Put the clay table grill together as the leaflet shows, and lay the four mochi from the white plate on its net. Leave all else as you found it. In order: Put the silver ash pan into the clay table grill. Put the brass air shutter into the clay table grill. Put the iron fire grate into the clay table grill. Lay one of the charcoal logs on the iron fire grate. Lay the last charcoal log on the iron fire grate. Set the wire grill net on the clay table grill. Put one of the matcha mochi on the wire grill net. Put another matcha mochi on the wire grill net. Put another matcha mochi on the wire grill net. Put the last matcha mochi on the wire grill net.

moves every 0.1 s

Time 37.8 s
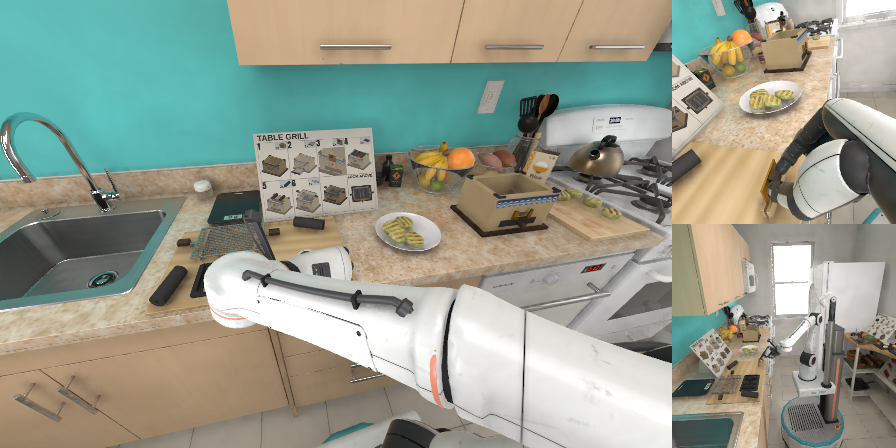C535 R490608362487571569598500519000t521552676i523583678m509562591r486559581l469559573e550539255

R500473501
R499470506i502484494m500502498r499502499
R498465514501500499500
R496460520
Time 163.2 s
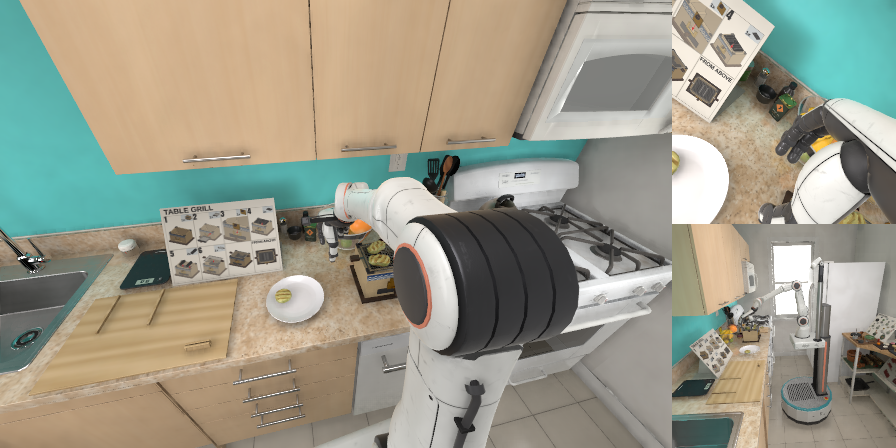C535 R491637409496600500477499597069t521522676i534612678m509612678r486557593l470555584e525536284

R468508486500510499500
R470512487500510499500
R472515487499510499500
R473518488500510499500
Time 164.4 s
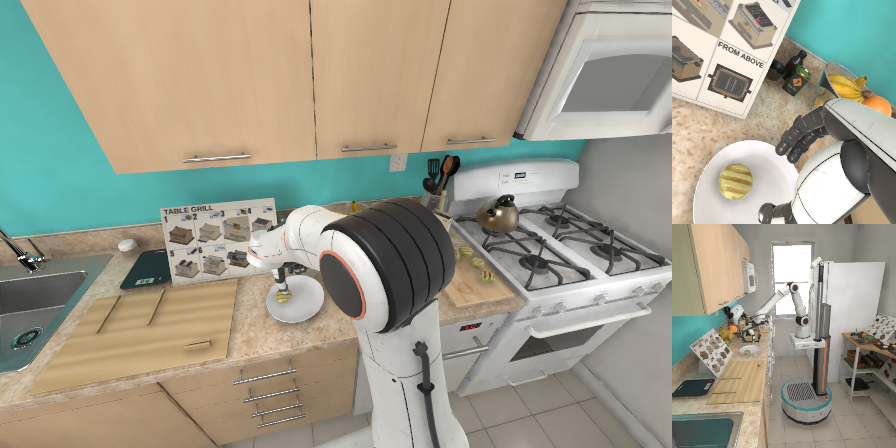C535 R460660396500600501518499598069t521522676i534612678m509612678r486557593l470555584e510540292

hold
hold
hold
R502500499
hold
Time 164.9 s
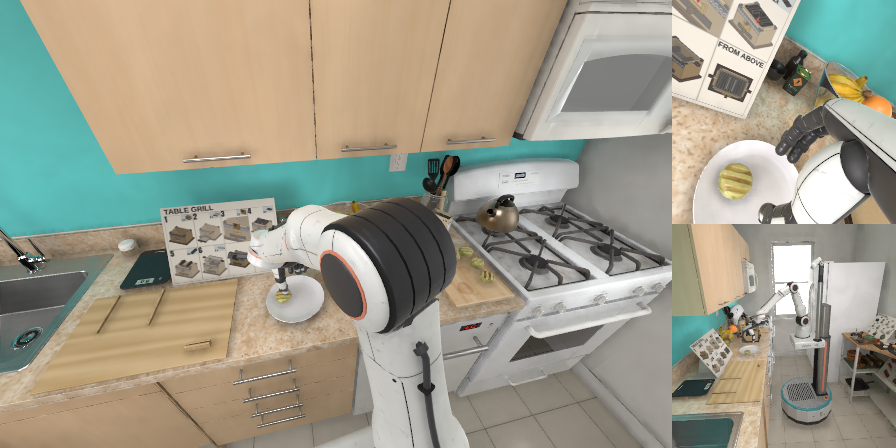C535 R460660396500600501518500598069t521522676i534612678m509612678r486557593l470555584e510540292

hold
R500499500500504500500m500499500
R498501500500509500500
R496503500500513500500
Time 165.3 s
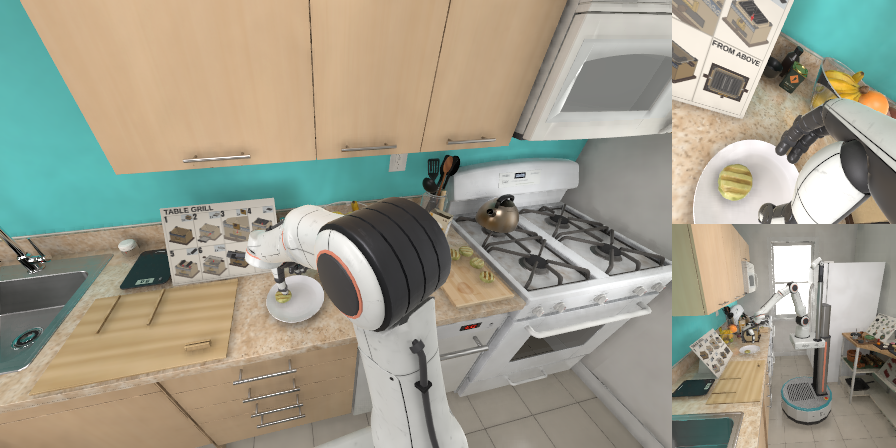C535 R459661396500600500524500597069t521522676i534612678m509611678r486557593l470555584e509541294

R495503501500516500500
R494503501500517500500
R494504501500517499500
R494504500500517499500
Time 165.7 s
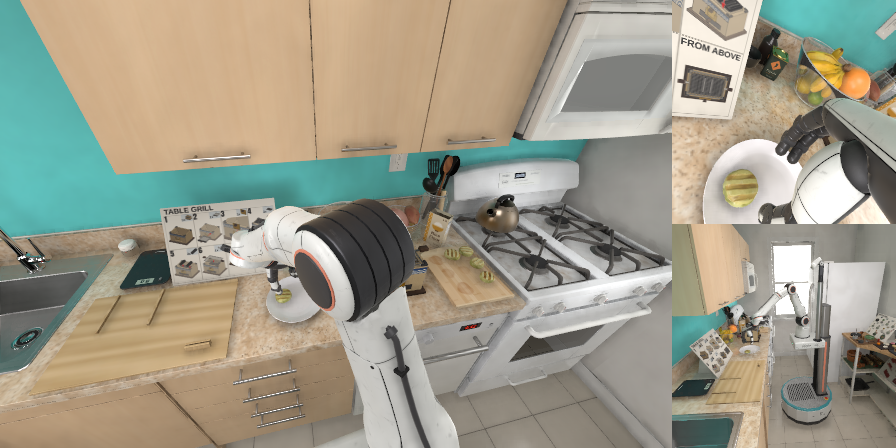C535 R457663396500600500548500588069t521521676i534612678m509611678r486557593l470555584e503544298

R495504501500517500500
R495504501499517500500
R494504501499518500500
R494504501500518500500
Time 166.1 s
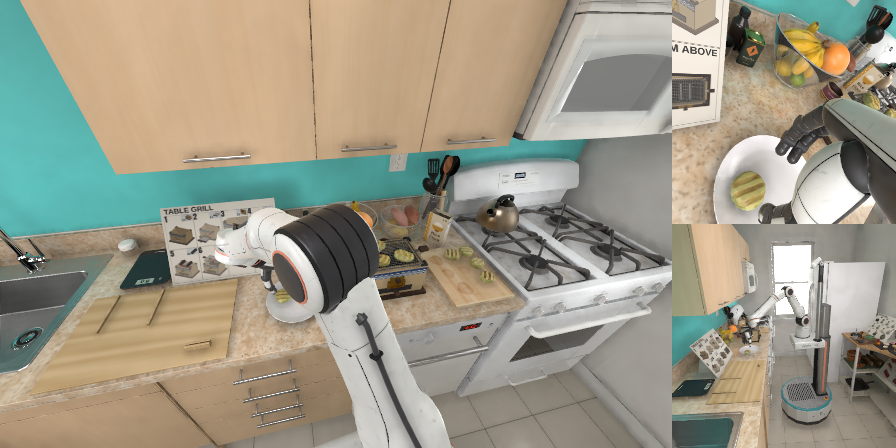C535 R454664397500600500570500572069t521521676i534612678m509611678r486557593l470555584e495549304

R495504500500517499500
R495504500500517499500
R494505501500517500500
R496512501499515500500
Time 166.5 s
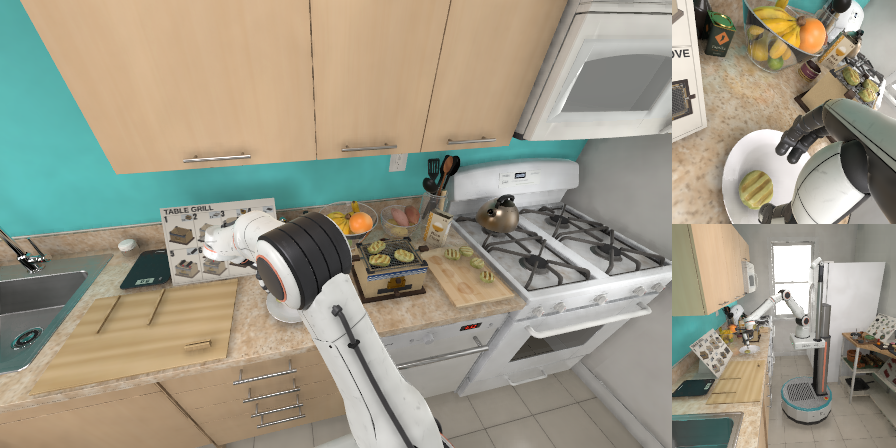C535 R451667398500600500586500550069t521521676i534612678m509611678r486557593l470555584e488556310

R497519500499512500500
R499522500500507501500
R501520500
R506514501
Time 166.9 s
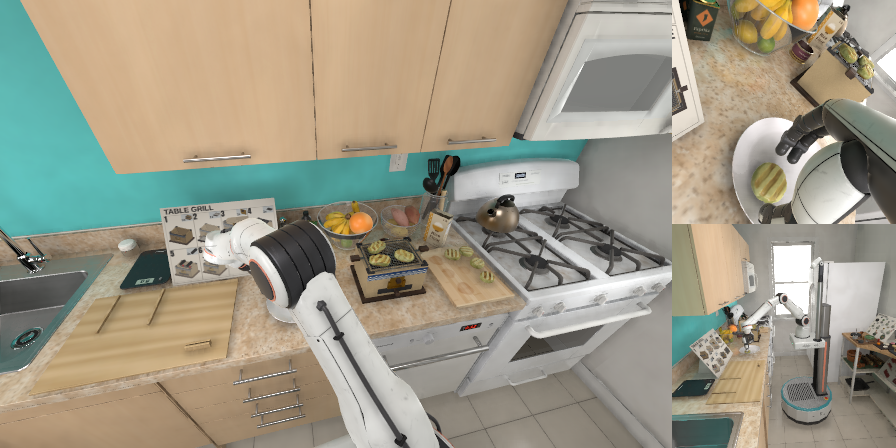C535 R450676398500600500592500539069t521521676i534612678m509611678r486557593l470555584e484562315

R509507502500499500500
R512503504
R513501505
R514500505
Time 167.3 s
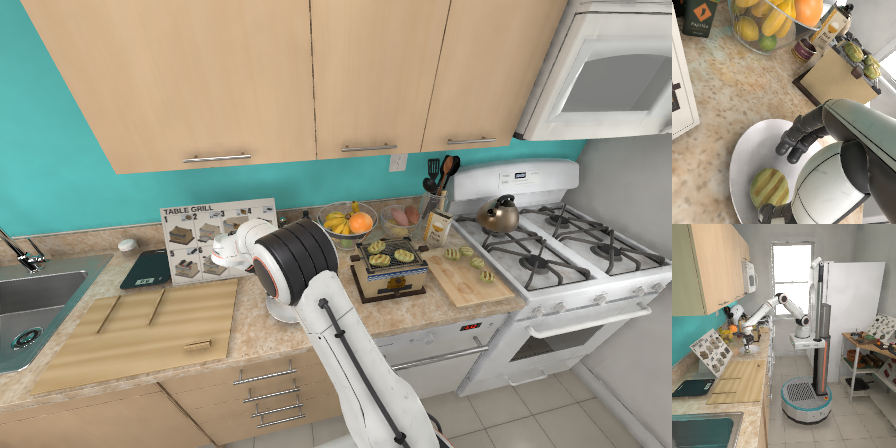C535 R454678400500600499592500540069t521521676i534612678m509611678r486557593l470555584e485562316

R514500505
R514501504
R513501504
R508500503
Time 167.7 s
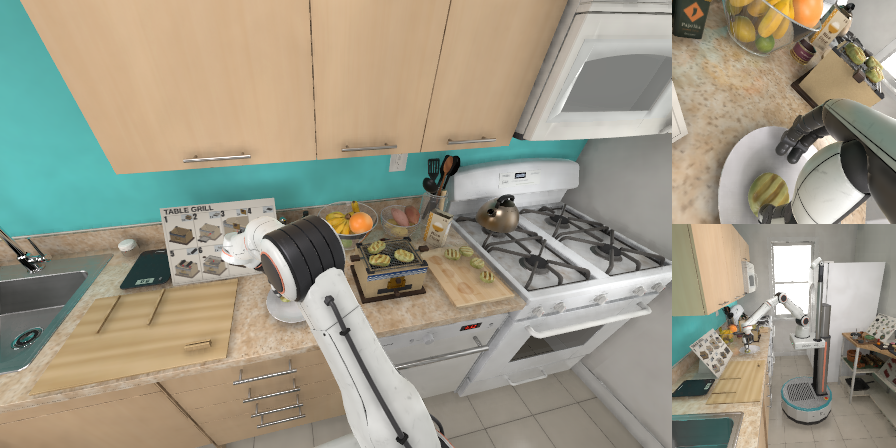C535 R459679402500600499592500540069t521521676i534612678m509611678r486557593l470555584e488561317

hold
hold
R501494499500499500500t500501501
R500490498500497500500t500502501
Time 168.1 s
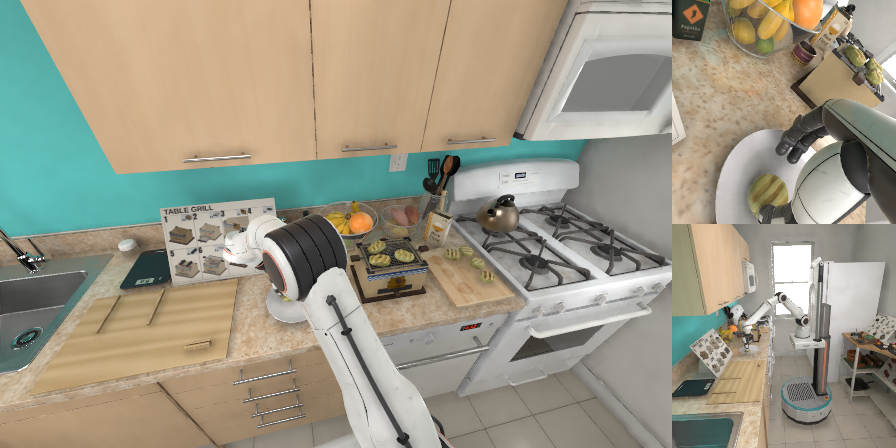C535 R460678402500600499591501541069t521521677i534612678m509611678r486557593l470555584e488561316

R497493498500492500500
R495499497500488500500t500500499
R493500497500485500500t500499499
R493501496501484500500
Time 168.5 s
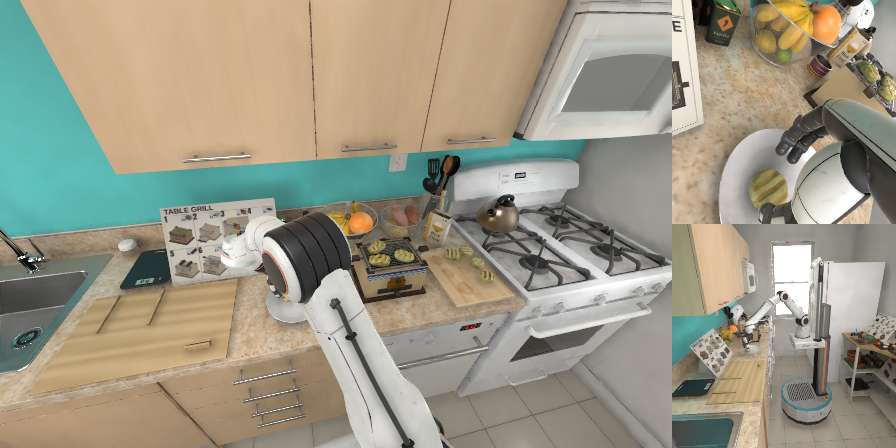C535 R457677401500600499581500558068t521522676i534612678m509611678r486557593l470555584e489558313

R494501496501485501500
R494501496500486501500t500502500i500498500m500498500
R495502498500489500500t500503500i500499500m500499500r500500499l500500499
R497504498500493500500t500502500i500498500m500498500r500500501l500500501
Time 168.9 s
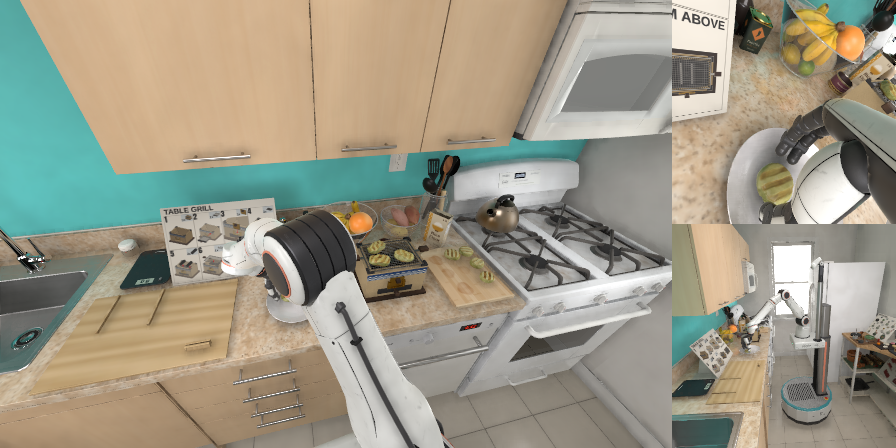C535 R454679400501600499569500572065t521523676i534610678m509610678r486557593l470555584e491555310

R500508498500496501500t500502500r500499500l500500499
R501508499t500502500r500500498l500501498
Rt500500501r499500500l501500500
R501501499t500499500r500500501l500500501
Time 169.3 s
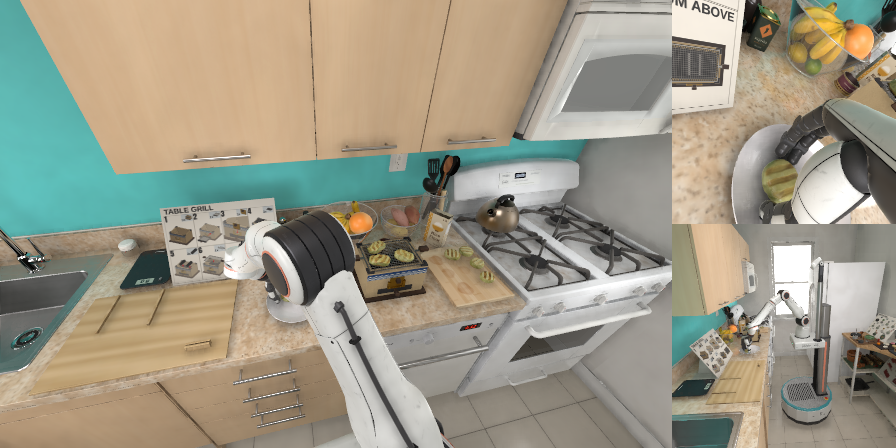C535 R454682400500600499567501574064t521524677i534610678m509609678r486557593l470556584e490556311

R501499499t500499500r500500502
hold
hold
R502500499l501500500
R502501499
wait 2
R501500499t500506500i500495500m500495500
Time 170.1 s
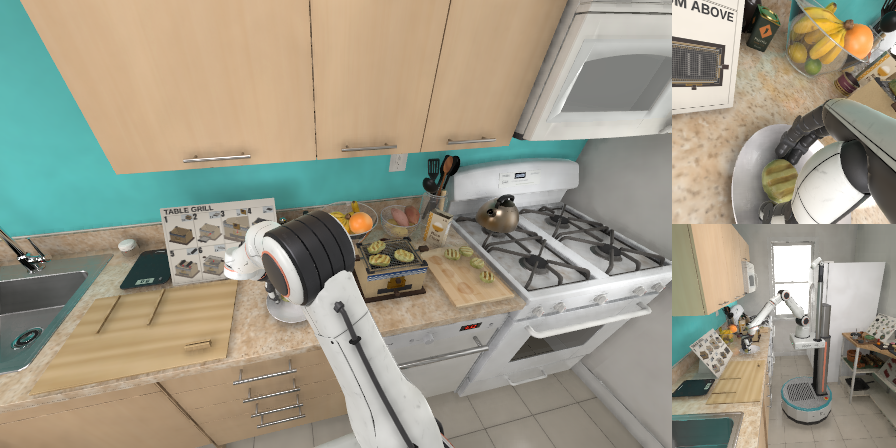C535 R454682400500600500567500574064t521524676i534609678m509609678r486557594l470556585e490556311

R501499499t500511500i500489500m500489500
Rt500512500i500488500m500488500
Rt500511500i500489500m500488500
Rt500510500i500489500m500488500
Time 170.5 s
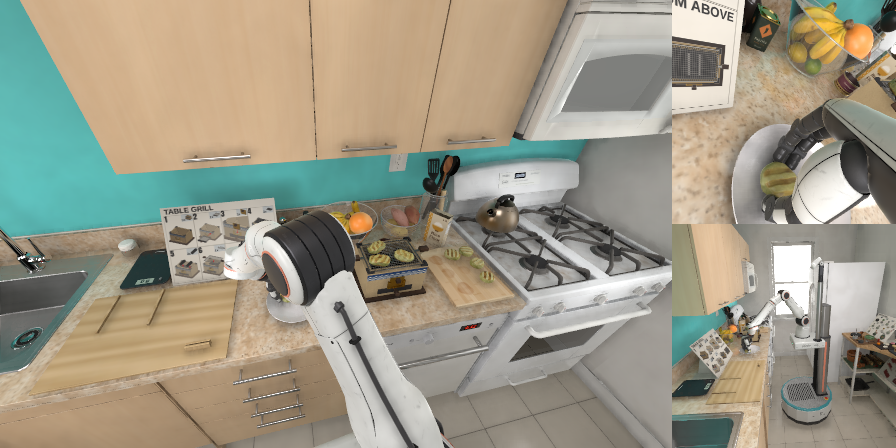C535 R454682400500600500567501574045t521533677i534599678m509599678r486557594l470556585e490556311

Rt500511500i500488500m500488500
Rt500500499i500495500m500493499
Rt500499499i500494500m500499499
Rt500507498i499498499m499496498r500500498l500500499
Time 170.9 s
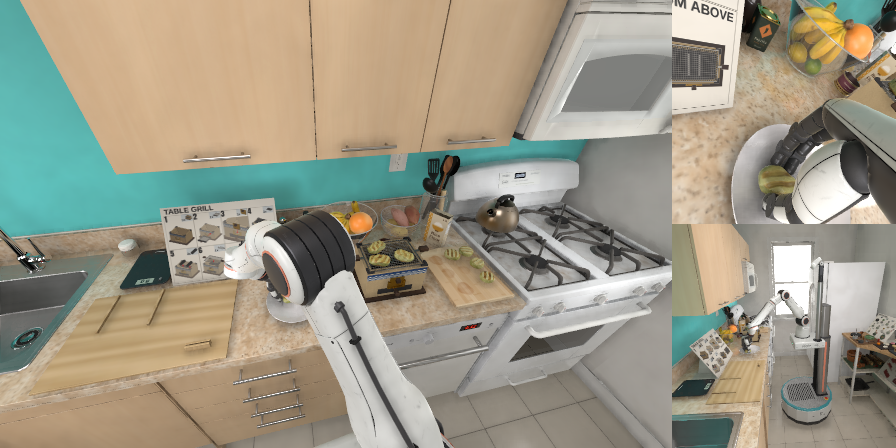C535 R454682400500600499567501574036t521533677i534590678m509591679r486557594l470556585e490556311

Rt500510499r500500497l500500497
R501497499r500500496
R501492499r500501497l500501497
R501485500
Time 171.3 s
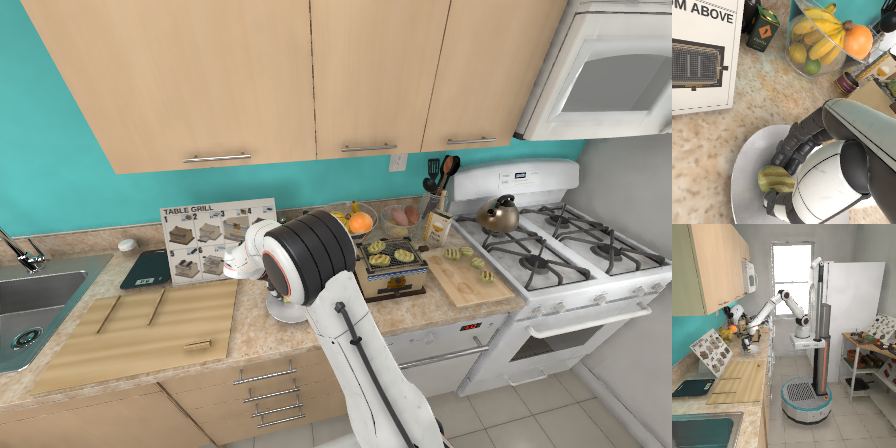C535 R454680400500600499567501574030t522538677i534589678m509590678r486557590l470556581e491555310

R501480500r500501499
R502478500
R501480500
R501488500
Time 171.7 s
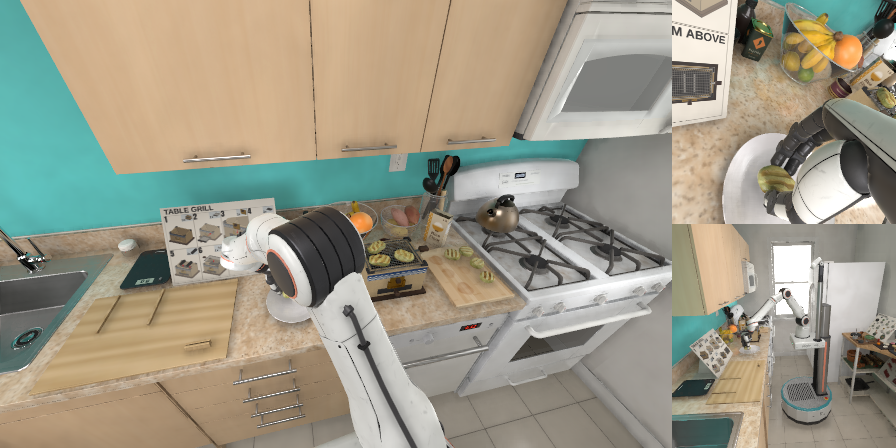C535 R454672400500600500567501574029t522539677i533589678m509590678r486558589l469557581e493552308

R501495499r500500499
hold
R501499499
R502498500
R509489502500499500500
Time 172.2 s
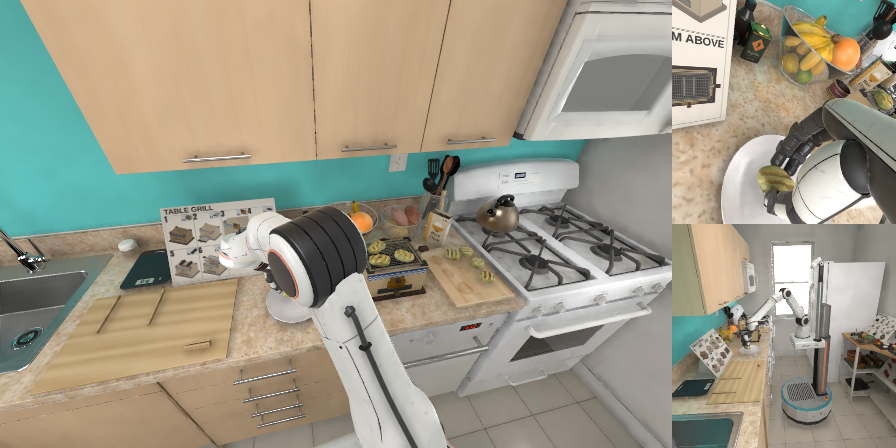C535 R454671400500600499567501574028t522539677i533589678m509589678r486558589l469557580e494552307

R517478504
R525468507500498500500
R530462508500497500500
R532460509500497500500
